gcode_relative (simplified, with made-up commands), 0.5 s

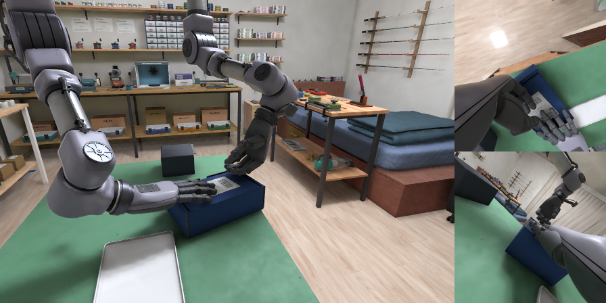R 359 -56 8, 7 40 -91, 6 91 41, 30, tips 56 104 74, 30 143 97, 5 154 102, -20 144 97, -44 122 86. L 378 91 109, -9 -95 -29, -2 -29 96, 13, tips 15 -33 124, 22 -61 125, 5 -60 125, -12 -61 121, -31 -62 109. Base. Camera 800 -262 358, -73 58 -36, 62 78 0

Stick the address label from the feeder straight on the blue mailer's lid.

T1 G91 G1 X0.0 Y0.0 Z0.0 A0.0 B0.0 C0.0 S14.4
T1 M100 (thumb) -0.7 -0.1 0.9
T1 M100 (ring) 0.0 1.0 0.5
T2 G91 G1 X-0.5 Y-1.3 Z0.2
